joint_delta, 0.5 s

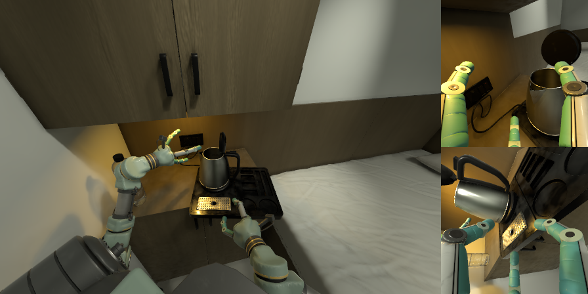R joints 40 11 -83 118 10 -70 -101, 417 183 79, 62 71 -35, -30 -20 -93, 77, tips 0 -47 147, 40 23 147, -40 23 147. L joints 2 30 43 121 -132 71 -114, 488 475 244, 98 -15 -9, -11 -94 32, 142, tips 0 82 147, 71 -41 147, -71 -41 147. Torso joints 403. Camera 99 50 608, 71 45 -55, 53 -85 0

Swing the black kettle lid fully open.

R496486462466505487473501i500499500m499500500 L501501499501499501501500t500500500
